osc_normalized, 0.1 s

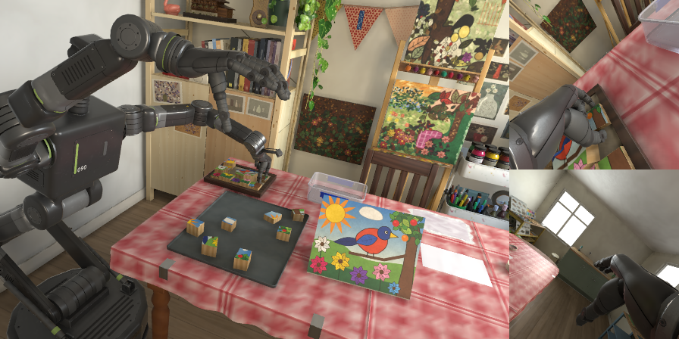R 749 -242 551, 63 8 -77, 76 15 63, 96, tips 15 -12 123, 21 106 124, 4 106 125, -13 107 122, -28 104 102. L 518 564 33, 0 1 -100, -4 -100 -1, 35, tips 15 -12 125, 15 -81 126, 7 -43 70, -10 -41 60, -22 -40 55. Base. Camera 960 -785 702, -31 86 -41, 91 39 12

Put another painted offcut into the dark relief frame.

[0.000, 0.000, 0.000, 0.000, 0.000, 0.000, -1.00, 0.000, 0.000, 0.000, 0.000, 0.000, 0.000, 0.000, 0.000, 0.000, 0.000, 0.000, 0.000, 0.000, 0.000, 0.000, 0.000, 0.000, 0.038, 0.000, 0.000, 0.000, 0.27, 0.000, 0.000, 0.000, 0.000, 0.000, 0.000, 0.000, 0.000, 0.000, 0.000, 0.000, 0.000, 0.003, 0.005, 0.011, 0.000, 0.000, 0.000]
